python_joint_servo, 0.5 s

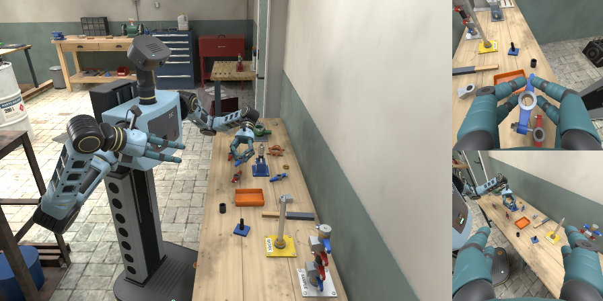R joints 2 67 54 118 -45 96 -119, 323 -297 410, 33 82 -47, 94 -33 8, 112, tips 19 -66 131, 19 66 131, -19 66 131, -19 -66 131. L joints -4 45 10 130 98 -85 42, 370 164 155, 11 -81 -57, -99 -14 0, 4, tips 19 12 127, 19 -9 127, -19 -21 131, -19 20 131. Torso joints 651. Base. Camera 796 -925 800, -36 81 -46, 91 41 -1
right.servo_j([0.028, 1.173, 0.938, 2.060, -0.789, 1.683, -2.080])
right.gripper.move(0.112)
right.move_thumb(0.019, -0.066, 0.131)
right.move_index(0.019, 0.066, 0.131)
right.move_middle(-0.019, 0.066, 0.131)
right.move_ring(-0.019, -0.066, 0.131)
left.servo_j([-0.070, 0.779, 0.174, 2.261, 1.712, -1.475, 0.737])
left.gripper.move(0.004)
left.move_thumb(0.019, 0.012, 0.127)
left.move_index(0.019, -0.009, 0.127)
left.move_middle(-0.019, -0.021, 0.131)
left.move_ring(-0.019, 0.020, 0.131)
torso.move(0.651)
base.move(0.000, 0.000, 0.000)

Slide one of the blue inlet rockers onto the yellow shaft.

right.servo_j([0.027, 1.168, 0.941, 2.063, -0.789, 1.685, -2.079])
left.servo_j([0.604, 0.548, -0.402, 2.027, 1.466, -1.435, 1.075])
left.move_thumb(0.019, 0.012, 0.128)
left.move_middle(-0.019, -0.007, 0.126)
left.move_ring(-0.019, 0.006, 0.126)
